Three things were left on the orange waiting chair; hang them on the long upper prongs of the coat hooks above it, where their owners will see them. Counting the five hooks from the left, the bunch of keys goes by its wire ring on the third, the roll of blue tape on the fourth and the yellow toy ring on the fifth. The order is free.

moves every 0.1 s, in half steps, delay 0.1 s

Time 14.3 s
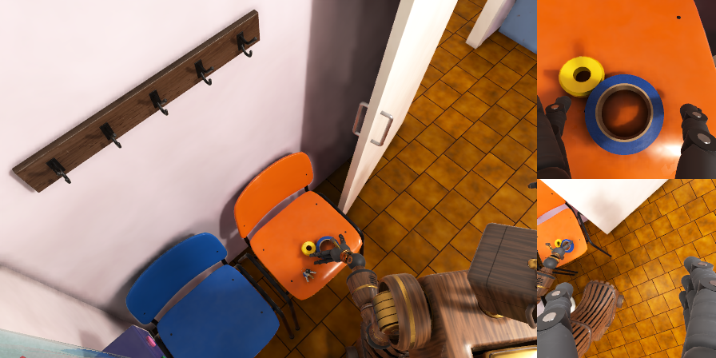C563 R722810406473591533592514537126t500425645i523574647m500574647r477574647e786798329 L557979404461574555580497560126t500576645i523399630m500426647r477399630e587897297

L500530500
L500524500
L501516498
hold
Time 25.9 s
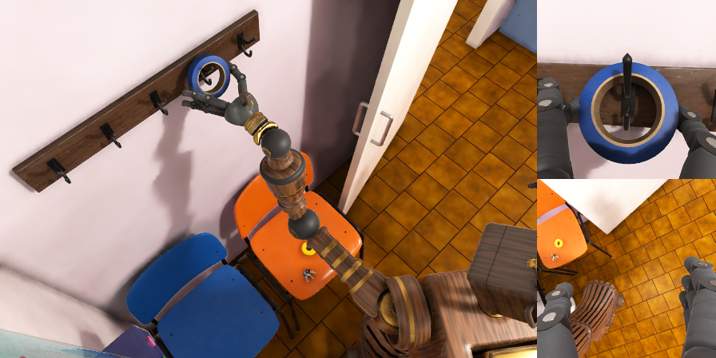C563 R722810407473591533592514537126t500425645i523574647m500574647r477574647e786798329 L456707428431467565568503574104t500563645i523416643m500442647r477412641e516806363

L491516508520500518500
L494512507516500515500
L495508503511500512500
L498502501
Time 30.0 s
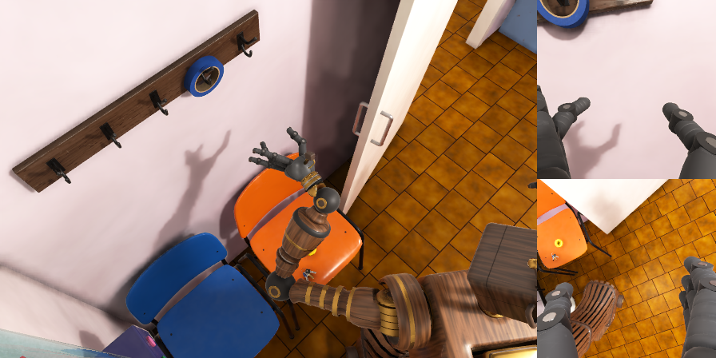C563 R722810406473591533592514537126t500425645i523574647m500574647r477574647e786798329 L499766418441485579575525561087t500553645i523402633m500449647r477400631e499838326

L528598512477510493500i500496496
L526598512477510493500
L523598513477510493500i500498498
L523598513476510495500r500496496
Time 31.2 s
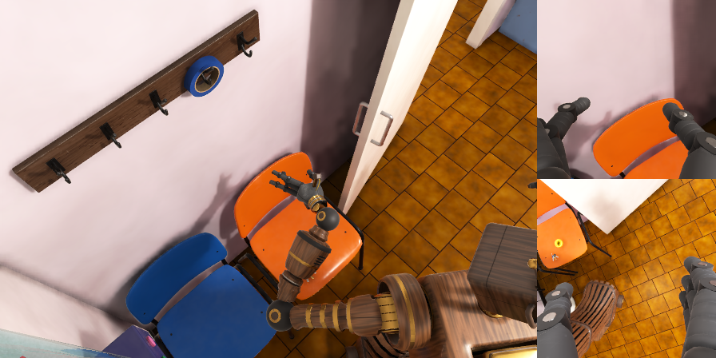C563 R722810407473591533592514537126t500425645i523574647m500574647r477574647e786798329 L516835424463533587590537524087t500553645i523397629m500449647r477400631e500848304

L519600493479514494500
L519600493481512494500
L519602491481512494500
L518602488481514494500
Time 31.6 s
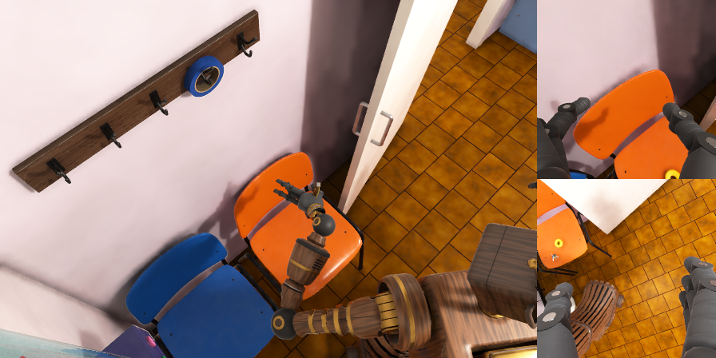C563 R722810406473591533592514537126t500425645i523574647m500574647r477574647e786798329 L521861423474549583593536508087t500553645i523397629m500449647r477400631e506858298

L516600488481514494500
L516600488481512494500
L516602488483512493500
L514602487483514493500
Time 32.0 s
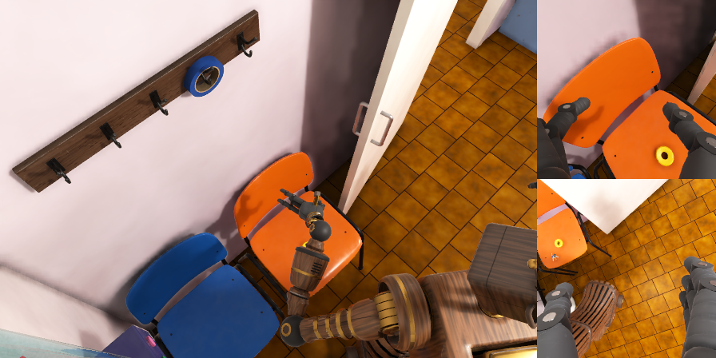C563 R722810406473591533592514537126t500425645i523574647m500574647r477574647e786798329 L524881421483560578594533495087t500553645i523397629m500449647r477400631e512866294

L512602487483514493500
L510602486483512493500
L510602486485512494500
L509602484486512492500
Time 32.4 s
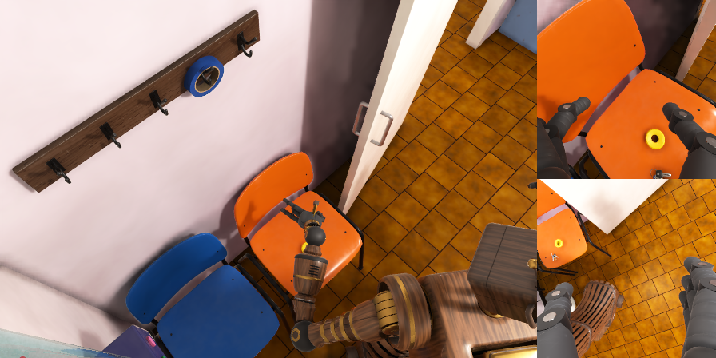C563 R722810406473591533592514537126t500425645i523574647m500574647r477574647e786798329 L528907417496571570595526480087t500553645i523397629m500449647r477400631e523876291

L509602484486512492500
L507602483485514494500
L506602481485514494500
L506602479485512494500
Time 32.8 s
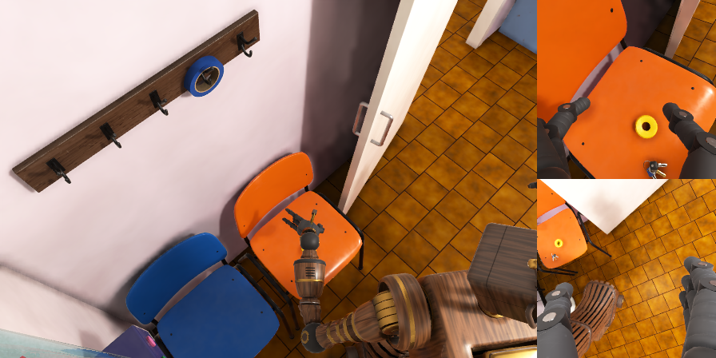C563 R722810406473591533592514537126t500425645i523574647m500574647r477574647e786798329 L530928414505577563594518470087t500553645i523397629m500449647r477400631e530881292

L507600475487512494500
L508600473488514492500
L508600471490514493500
L510598472490512493500
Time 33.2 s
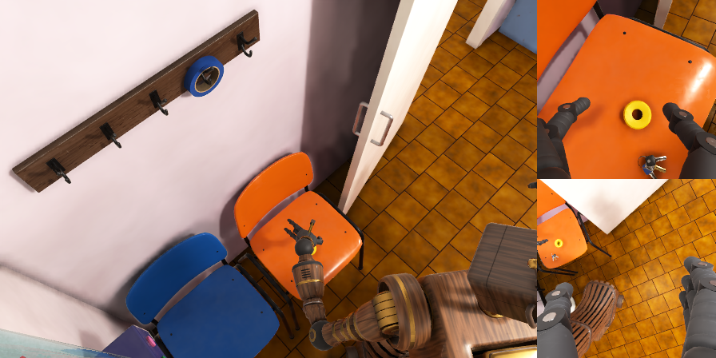C563 R722810406473591533592514537126t500425645i523574647m500574647r477574647e786798329 L532954408517583553590509457087t500553645i523397629m500449647r477400631e538886295

L509592477493508496500
L506582487496504499500
L501562496
L498542499
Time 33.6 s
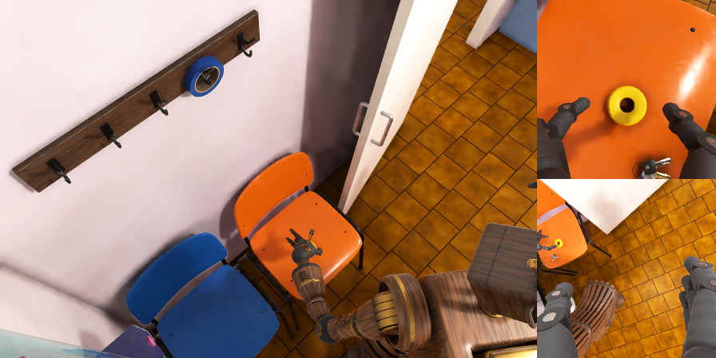C563 R722810407473591533592514537126t500425645i523574647m500574647r477574647e786798329 L533973404522585548588504452087t500553645i523397629m500449647r477400631e544889301

L500522500
hold
hold
hold
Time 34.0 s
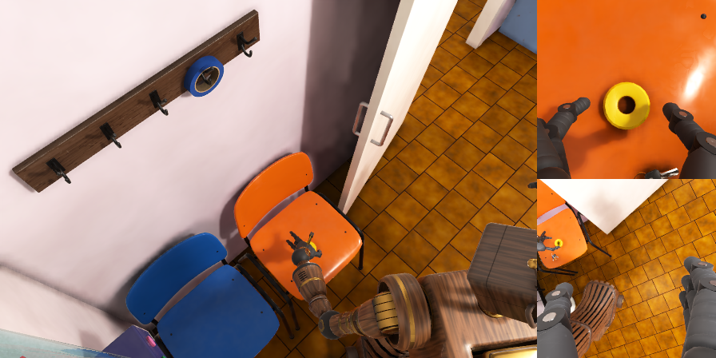C563 R722810407473591533592514537126t500425645i523574647m500574647r477574647e786798329 L533978404522585548588504453087t500553645i523397629m500449647r477400631e545890303

hold
hold
L498500501
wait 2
L500498500
hold
L500504500
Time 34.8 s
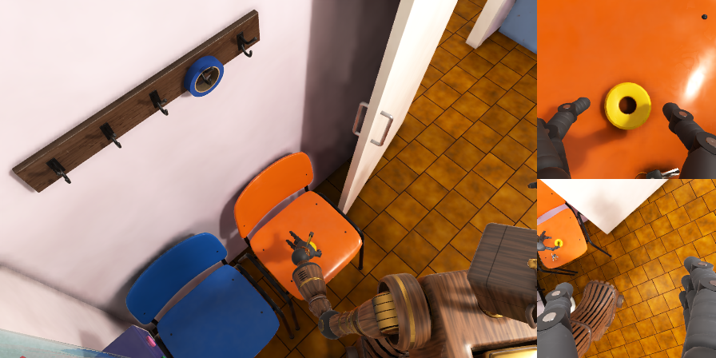C563 R722810407473591533592514537126t500425645i523574647m500574647r477574647e786798329 L533978404522585548588504453087t500553645i523397629m500449647r477400631e545890303

L502518501
L504530501
L504534499
L502530499
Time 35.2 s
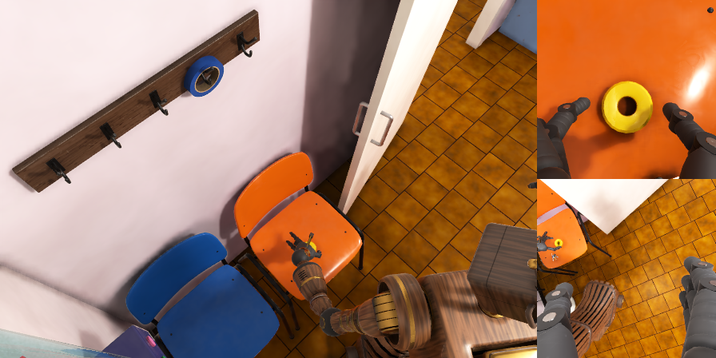C563 R722810407473591533592514537126t500425645i523574647m500574647r477574647e786798329 L534983404522585548588504453087t500553645i523397629m500449647r477400631e547890307

L500526500
L500520500
L500510500
hold
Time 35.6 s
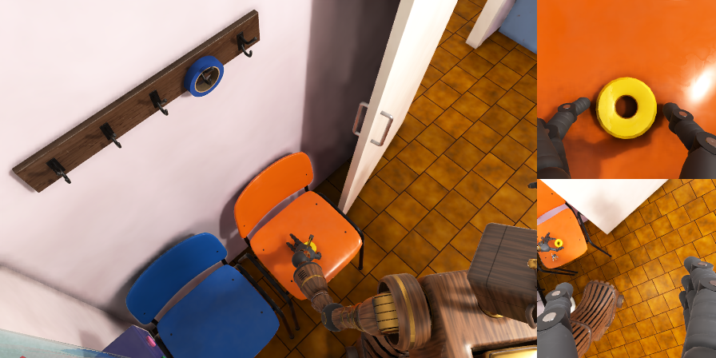C563 R722810407473591533592514537126t500425645i523574647m500574647r477574647e786798329 L534988404522585548588504453087t500553645i523397629m500449647r477400631e548890310

hold
Lt500497500m500502500r500498498
Lt500495500m500504500
Lm500504500
Lm500504500r500497497
Lt500498500m500505500
Lt500498500
